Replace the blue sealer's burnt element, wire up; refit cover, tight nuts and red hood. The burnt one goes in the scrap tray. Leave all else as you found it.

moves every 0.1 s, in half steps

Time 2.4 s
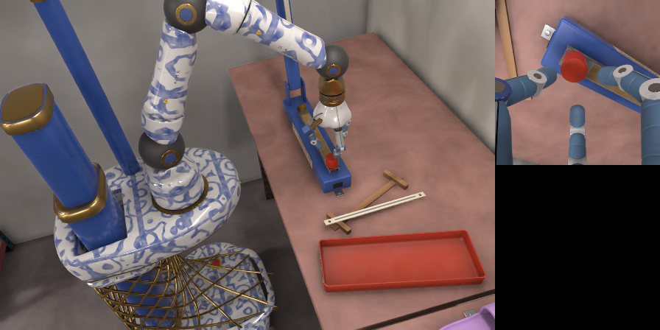C545 R526686447500600500478500598049t500468646i528516647m472516647e456584450

R500506497
R502518493
R500534492
R500544494
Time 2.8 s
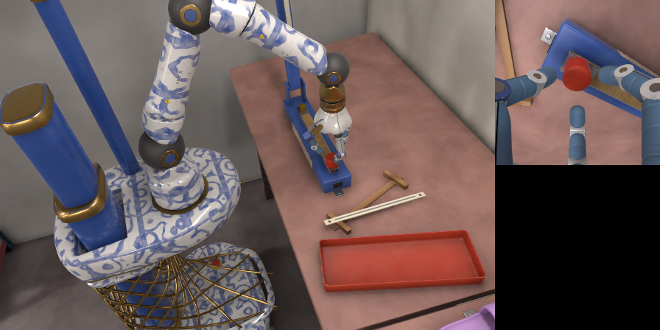C545 R527692446500600500479500598050t500467646i528516647m472516647e458585450

R500542497e520514514
R500536500
R499524499
hold
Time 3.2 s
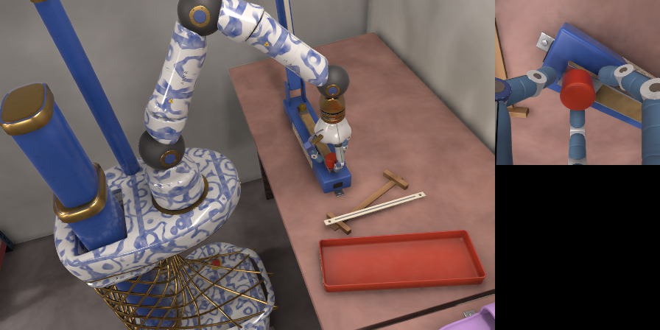C545 R527698445500600500478500598050t500467646i528516647m472516647e461587452

R500500500
hold
Ri499500500m501500500
Rt500505500i496498500m505497500
hold
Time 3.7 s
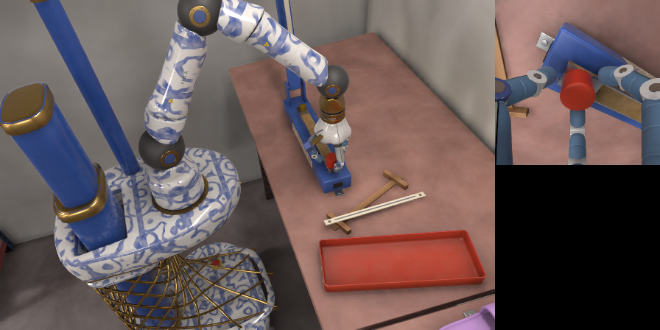C545 R527698446500600500478500598047t500468646i527516647m473516647e461587452

Rt500505500i496497500m504497500
Rt500505500i496497500m505497500
Rt500505500i496497500
Rt500505500i495498500m505498500
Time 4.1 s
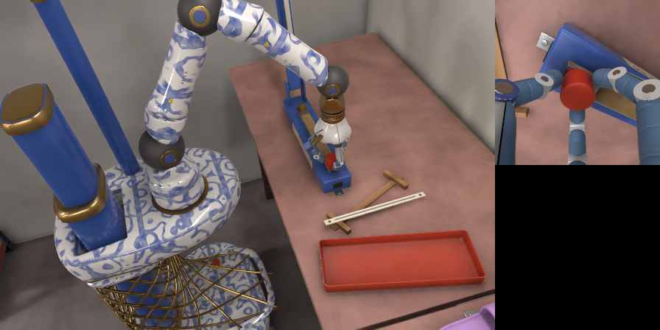C545 R527698445500600500478500598034t500475647i522513647m479512647e461587452

Rt500500501i495498500m505497500
Rt500499500i499500500m505497500
Rt500509496i490494495m510494495
Rt500523489i474485484m525486484
Rt500526486i469482479m529483479
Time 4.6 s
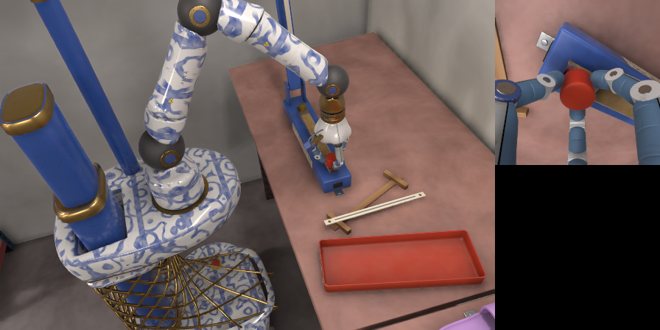C545 R527698446500600500478500598028t500477646i520511646m482510647e461587452

Rt500525487
hold
Rt500527485i467480476m531482476
Rt500530483i464479472m534480472
Rt500532480i461477468m537478468
hold
R500494500
R500490500i462477468
R500484500
R500478500
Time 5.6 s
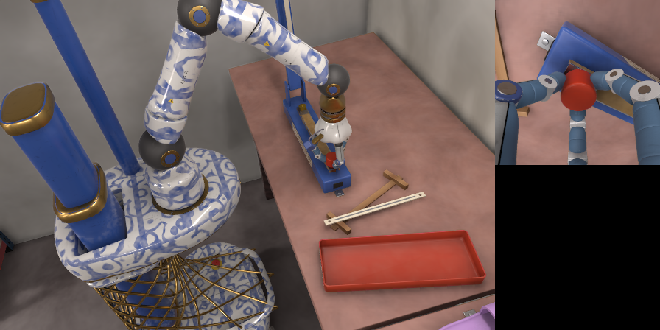C545 R527697445500600500478500598027t500479645i519512646m483510646e461587452

R497480500
R500474500
R500472500
R500474500
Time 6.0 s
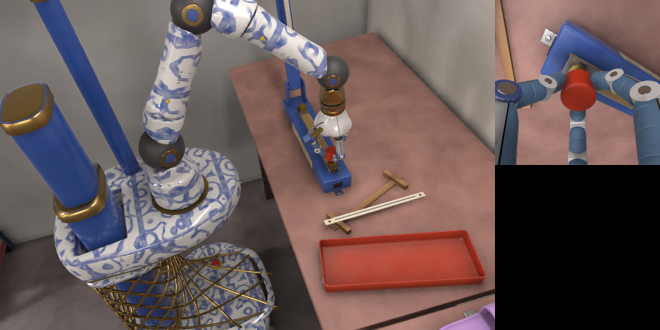C545 R527692445500600500478500598027t500479645i519512646m483510646e458585451

R500482500
hold
R500498500
Ri462475468
hold
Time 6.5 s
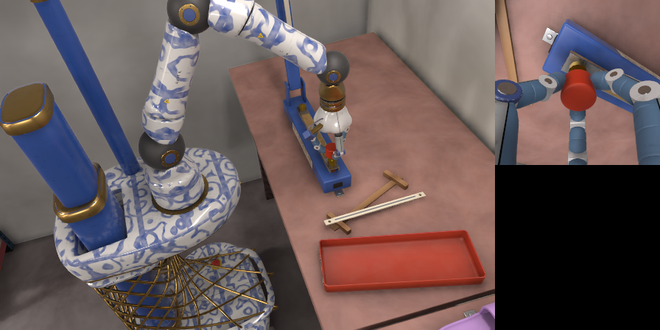C545 R527689445500600500478500598027t500479645i519512646m483510646e457585451

R507498504t500526486i468478476m531482477
R520498512t500521490i474482483m525485483
R541498522t500517492i478484486m521487487
R562498535t500515494i481486489m517489490
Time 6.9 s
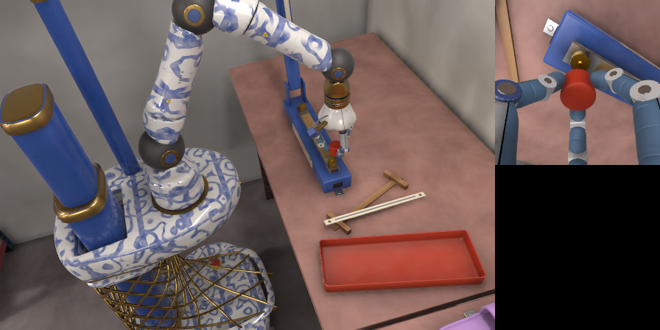C545 R531689448500600500478500598027t500478646i520511646m483510646e460587452

R577502542t500513495i484488491m515491492
R584510547t500512495i485489492m513492493
R571536539t500512495i486490493m512493494
R549568528t500511496i487491494m511494495e553554526
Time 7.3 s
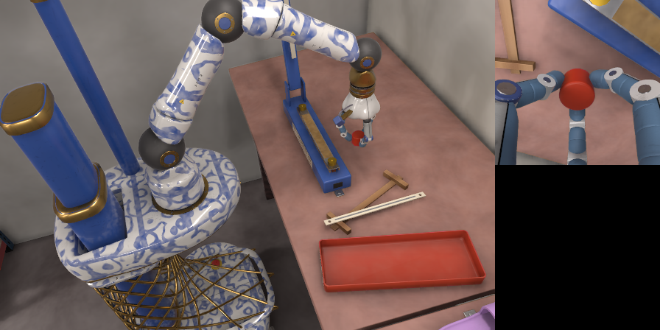C545 R547692457499600500478500598028t500477647i520510646m483510646e473597458

R527586516i488491494m510494495
R511588506t500510496
R501572499i489492494
R499548499m509494495
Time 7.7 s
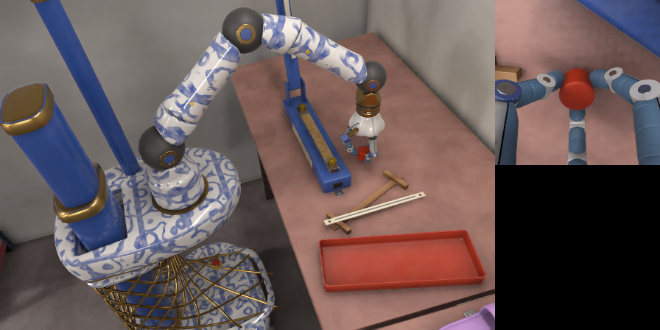C545 R551710459500600500478500598029t500476647i521510646m482510646e481606461

R497530500
R499522499i489492495m509495496
R500516500
hold
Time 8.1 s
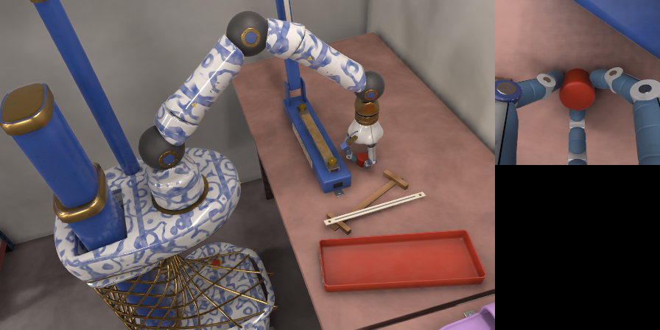C545 R551715459500600500478500598029t500477646i521511646m482510646e482608461

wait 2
Rt500506498i492494497m506496497
Rt500502499i498498499m502499499
Rt500499500i501500500m499500500
Rt500499500i501501500m499501500
Rt500498500i501501500m498501500
Rt500498500i502501500m498501500
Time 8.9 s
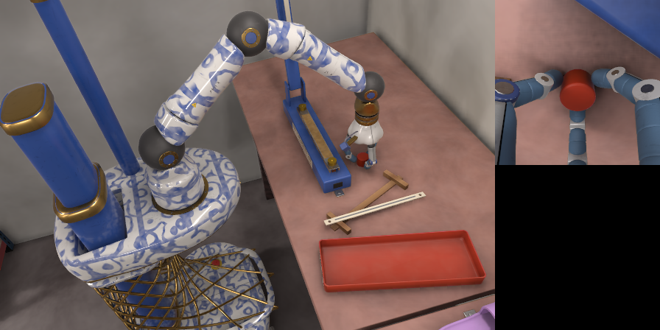C545 R551715459500600500478500598034t500474647i522512647m480511646e482608461

Rt500495500i505503500m494503500
Rt500496500i503502500
Ri502502500m496503500
hold
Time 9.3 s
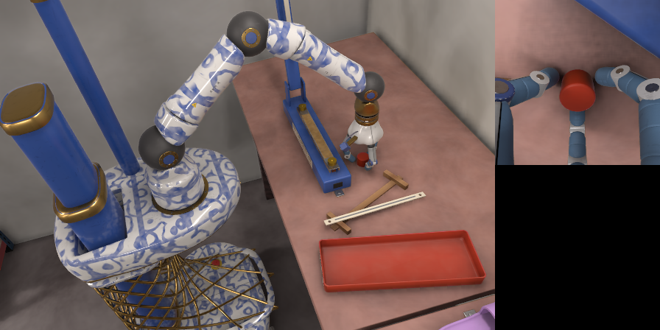C545 R551715459500600500478500598043t500470647i526514647m475514646e483608461

R500496500m499501500
R500482500
R500466500500502500500
R499452499500510500500
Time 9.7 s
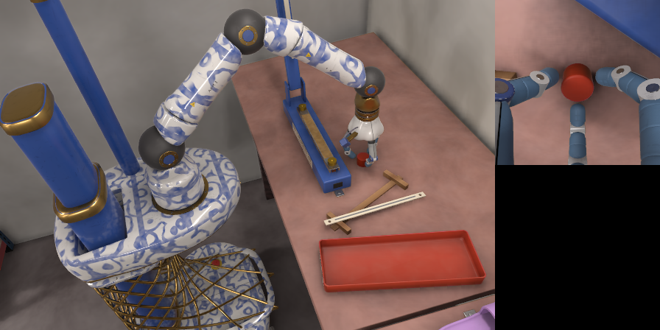C545 R551710459500600500480500598044t500470647i526515647m474515646e481606461

R499442499500518500500
R499434499500526500500e477478505
R497430497500532500500e476478507
R487436493501536501500
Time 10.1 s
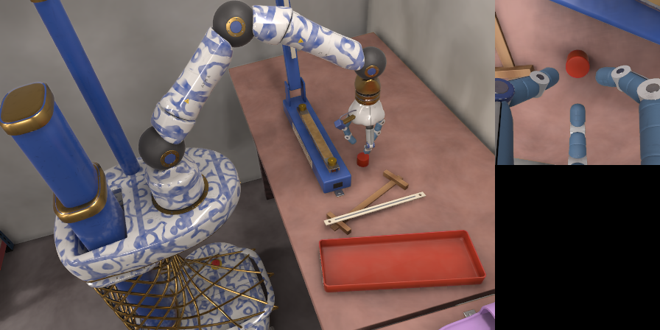C545 R550696459501600500500500600044t500470647i526515647m474515646e476601461

R476448487501536501500
R464466480499536501500
R452482474499536501500
R441492468499536501500
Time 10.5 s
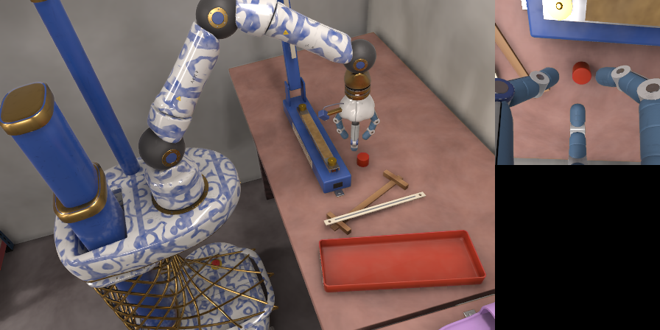C545 R541690454501600500527500596044t500470647i526515647m474515646e468594460

R436498465500536500500
R436500465500536500500
R441500465500532503500
R457504475500524503500
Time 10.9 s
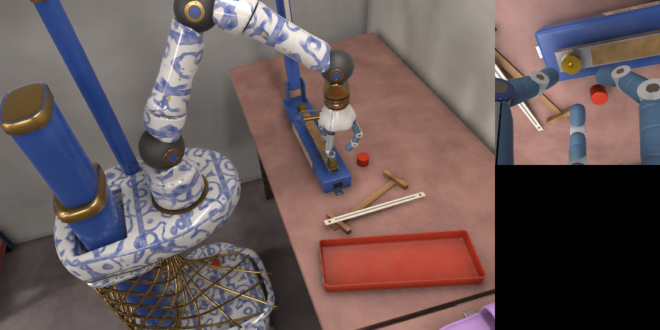C545 R528690446501600500550499586044t500470647i526515647m474515646e459587456

R475508485499518501500e487496504
hold
hold
hold
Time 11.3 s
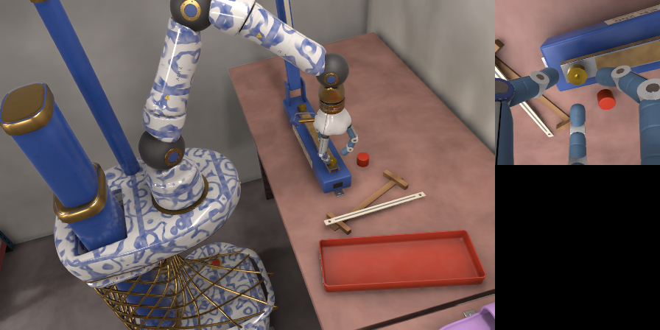C545 R526691445500600500555500583044t500470647i526515647m474515646e457586457

R500500500
R500502500t500503500i497498500m502498500
R500510500t500503499i497498499m503498499
R500520500t500506498i492496497m507496498
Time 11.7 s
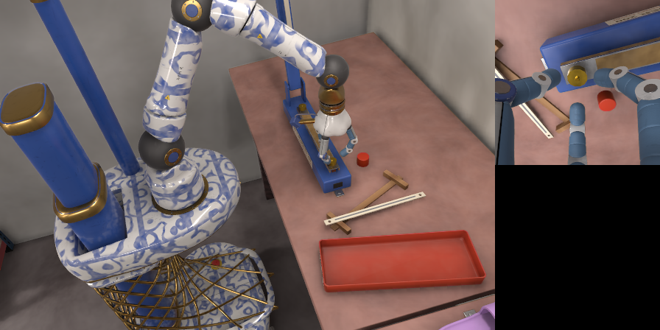C545 R526692445500600500555500584039t500473646i523513646m476514646e458587457

R500528500t500501500i499500500m500500501
R499532499t500502499i497498499m503499499
R499530499t500499501i502501501m499501501
R500522500t500501500i498499500m503498499
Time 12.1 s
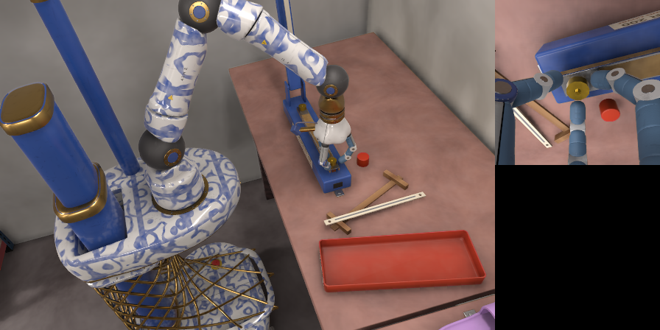C545 R526699445500600500555500584034t500474646i521512646m478513646e461589458

R500512500t500504499i494497498m506496498
Rt500499501i502501501m499500501
Rt500498501
Ri506503503
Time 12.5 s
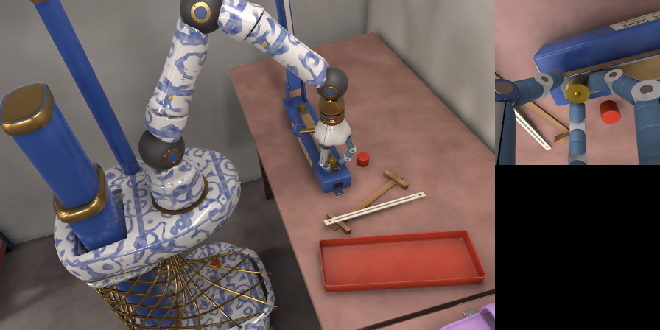C545 R526699445500600500555500584032t500474646i519511645m479512646e461589458

Rt500503500i502501502m502499500
R499500501t500505500i500500502m504498500
R499498501i499499502m504498500
R500498500t500504500i499499501m504498500
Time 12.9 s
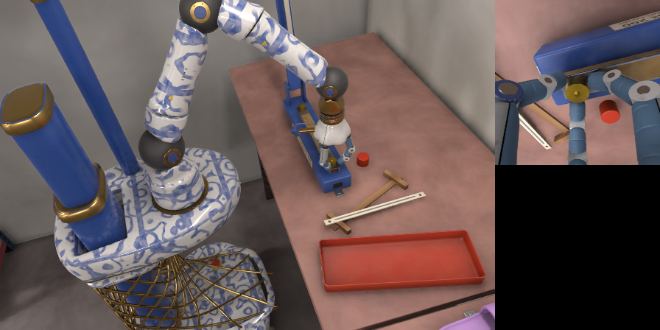C545 R526699445500600500555500584026t500478647i518510646m482510647e461589458

R500500500500496500500t500505500i498498501m504498500
R500500500500476500500t500500499i497498501m504497500
R500500500500456500500i497498501m500500499
R500500500500448500500t500503499i500499500m503499499
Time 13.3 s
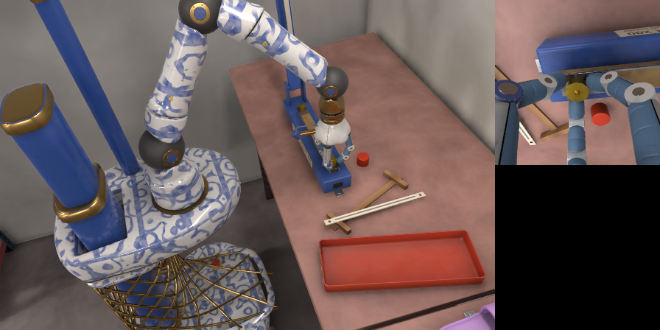C545 R526699445500600500536500593024t500479646i515510647m483509647e461588457

R500502500500446500500t500511496i490493494m513494493
R500502500500444500500t500519492i481487487m523488487
R500500500500444500500t500521489i476485483m527485482
R500500500500446500500t500517492i480488487m523488486e500496494
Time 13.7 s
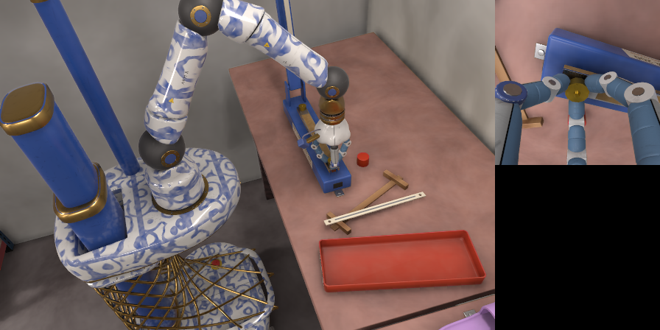C545 R526699445500600500496500600018t500483645i514509646m485507646e462588453

R500500500500452500500t500513494i483490490m519490489
R500500500500470500500m519491489
Rt500516492i481488488m523492487
Rt500517492i480487487m523490486
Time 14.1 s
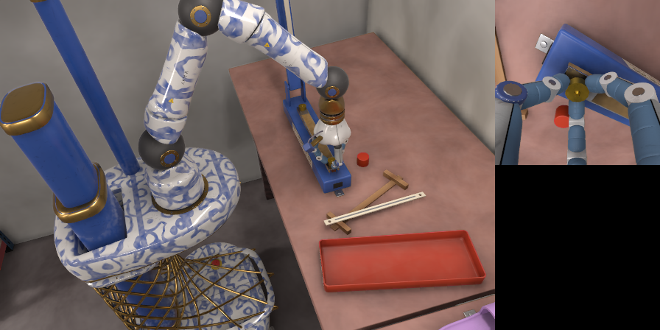C545 R526699445500600500478500598018t500483646i514509646m485508646e462587452

Rt500514494i484489490m519491490
Ri483490490
Rt500510495i488493493m513493493
Rt500503498i496498498m504498498
Rt500499500i500501500m499500500
Rt500499500i501501500m499501500
Rt500499500i501501500m499501500
Rt500498500i502501500m498501500
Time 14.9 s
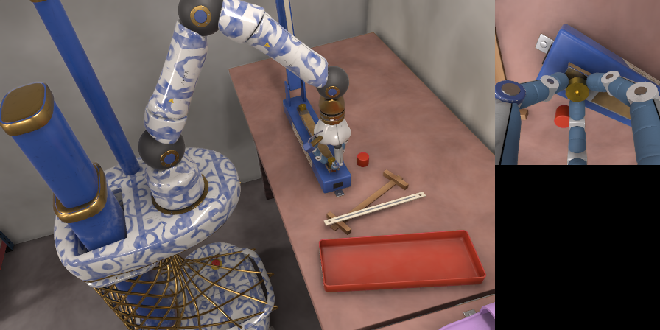C545 R526699445500600500479500598023t500480646i516510646m483509646e462587452

Rt500493500i506503500m494504500
Rt500490500i511505500m489506500
Ri512506500m492505500
Ri507503500
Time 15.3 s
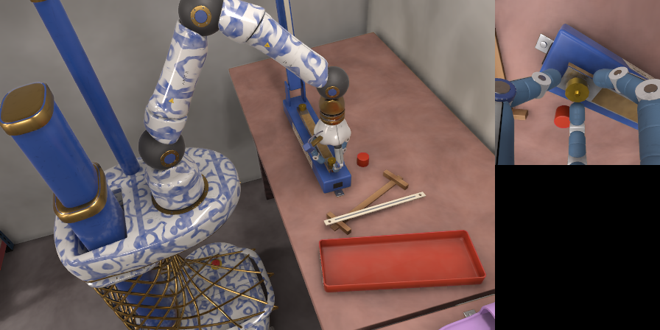C545 R526699445500600500479500598042t500471646i525515646m475514646e462587453

Ri501501501
hold
R501498499
R517498495i499499500
R528500489
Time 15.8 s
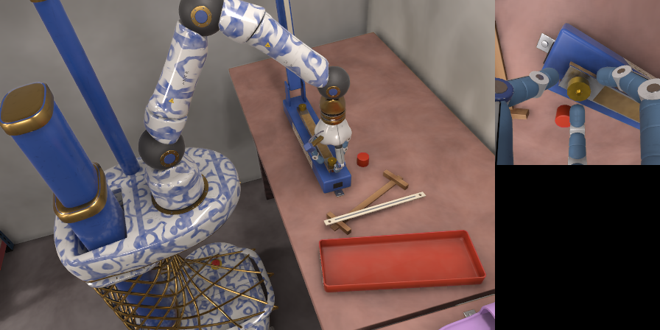C545 R528699445500600500479500598045t500470646i526515647m474515646e463588453

R522500479
R513500473
R519500473i496497499
R529500481i494496498
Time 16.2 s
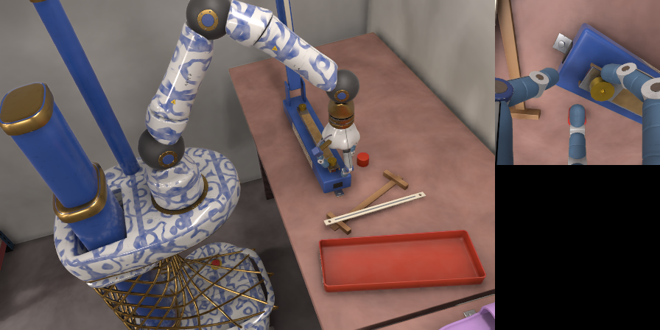C545 R531699440499600500478500598049t500470646i532517648m474515646e466590451

R533500496i492497498
R534500509i487496497
R528500520i481494496
R519500529i474492495
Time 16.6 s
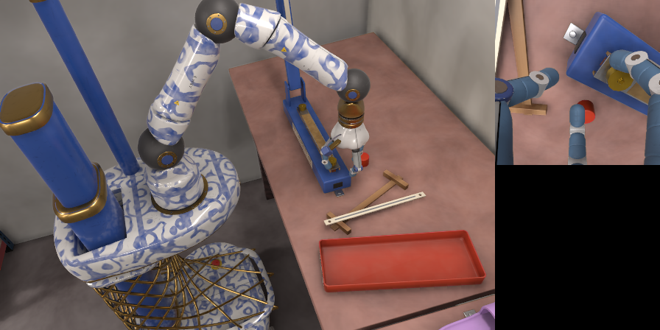C545 R536699441498600500478500598058t500470646i548515648m474515646e470592452

R505500534i467493494
R495500532i462497493
R485498525i459501492
R480498517i459505491
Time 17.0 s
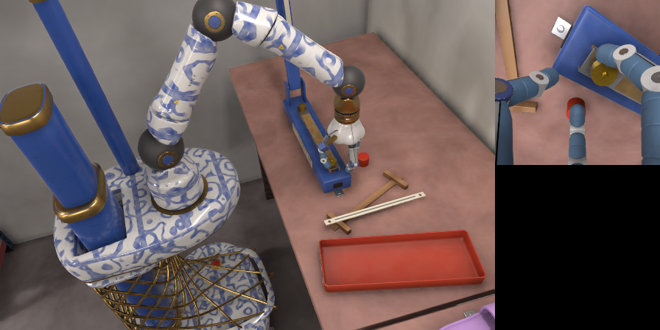C545 R534699445499600499477500597053t500470646i542501646m474515646e468591453

R482498504i460508491
R486496491i463511491
R498496480i467510490
R510498476i471507490
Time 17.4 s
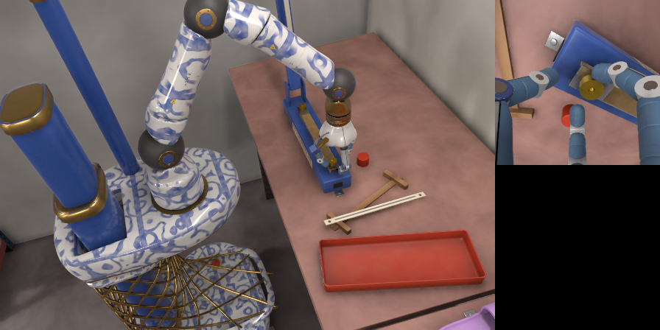C545 R529699443499600500478500597043t500470646i526511646m474515646e465589451

R524498479i472506489
R534498486e520514503
R542498498e521516507
R544498511i468496487e520516509
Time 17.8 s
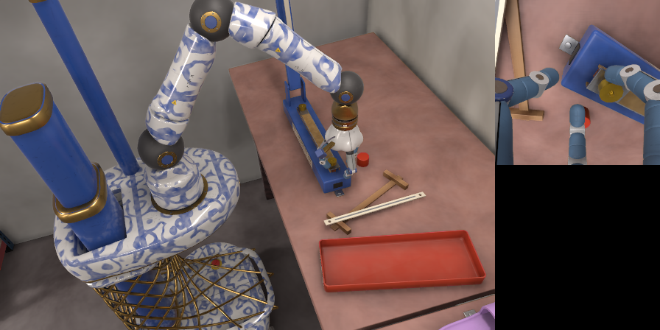C545 R533699439498600500477500597052t500470646i534522648m474515646e468591451

R539498523i463493486e513512513
R529500533i457491485
R515500538i451492483
R504498538i446496481
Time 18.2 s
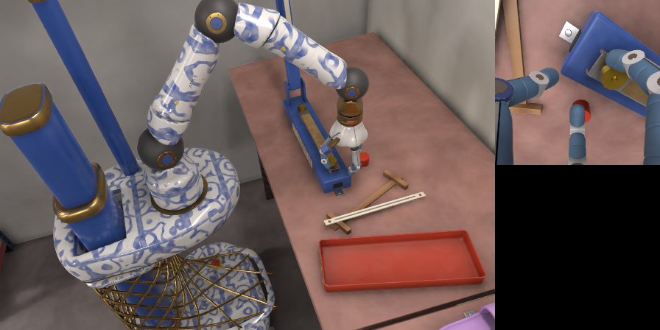C545 R535699442498600499476500597055t500470646i545511648m474515646e469592453

R494498531i444500480
R488498520i444506479
R487496507i447511479
R492496494i450514479
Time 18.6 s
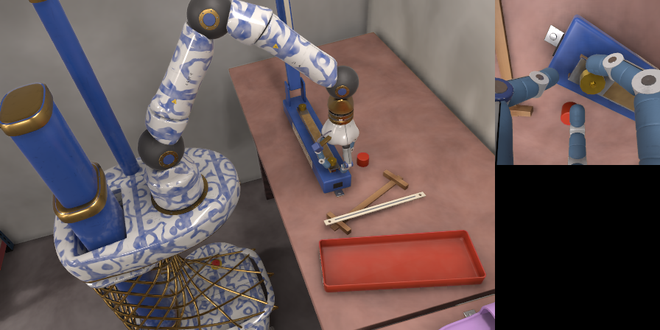C545 R530699444499600499477500597044t500470646i530500645m474515646e465590453

R503496483i454516480
R514494480i459514480
R529496484i462510480
R540496489i464507480
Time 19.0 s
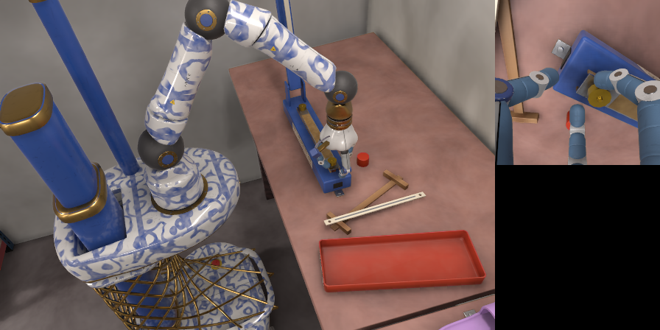C545 R529699439498600500477500597044t500470646i523517646m474515646e466589451

R548496501
R549498514
R543498528i454495478
R533498537i449493477
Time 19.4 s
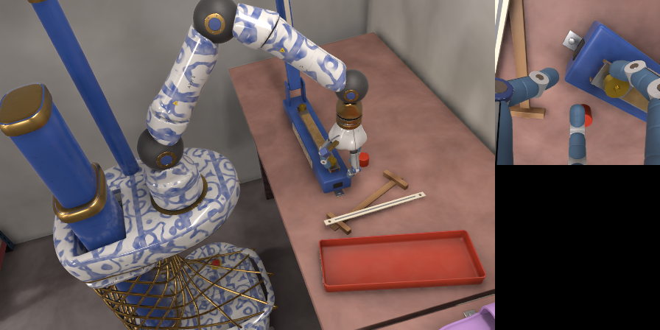C545 R534699440497600499476500597054t500470646i540521649m474515646e470592451

R520498541i444495476
R508498540
R495498530i439507476
R488498520
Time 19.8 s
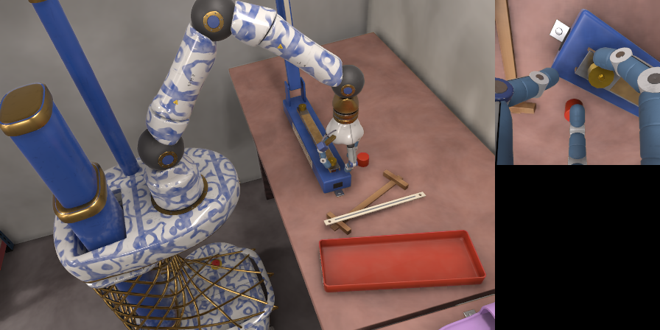C545 R533699445498600499477500597050t500470646i538501646m474515646e467591453

R489496505
R492496494
R500494486i461524483e494496497
R505498479i493518499
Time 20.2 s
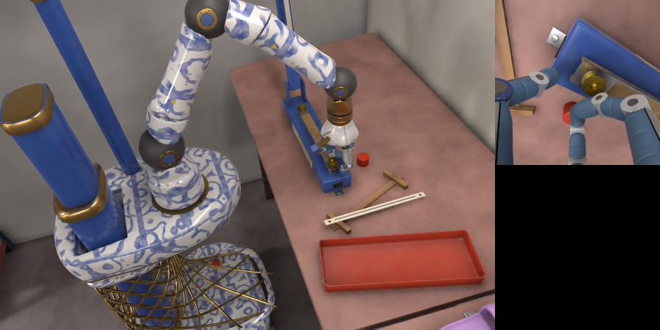C545 R531699443500600500478500598037t500470646i487515627m474515646e465589452

R515498475i526506516
R524498482i533505518
R530500496i528502512
R527502508i521501507
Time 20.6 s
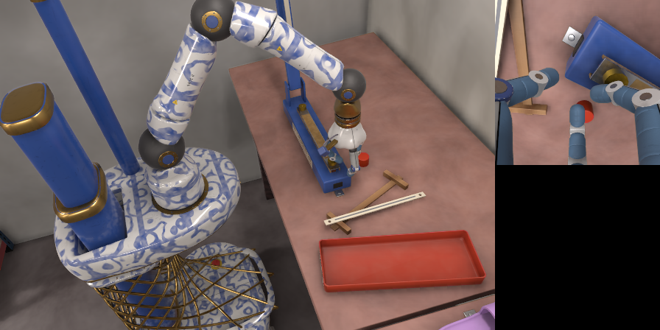C545 R535698440500600500479500598039t500470646i511519642m474515646e468591451

R521504519i518501505
R509504527i515501504
R495506532i514499503
R483506528i514500503
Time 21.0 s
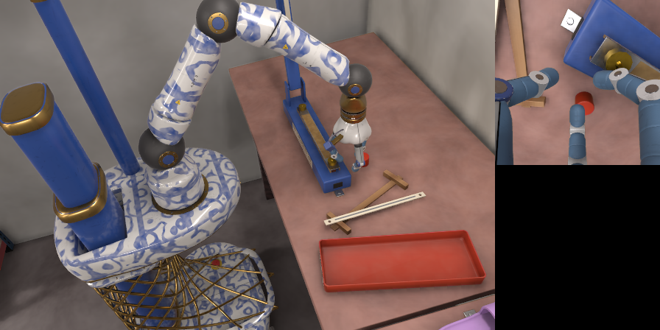C545 R538698444499600500479500598042t500470646i522513645m474515646e469592453

R470504518i515501504
R463504505i516503504
R465504489i517501504
R475502477
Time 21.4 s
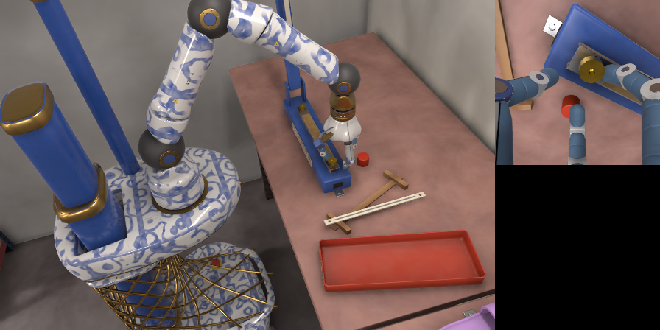C545 R532698446500600500479500598050t500470646i534518649m474515646e465590453

R489500472i504497500
R500500472i495499499
R516500476i490499498
R526500483i490500498
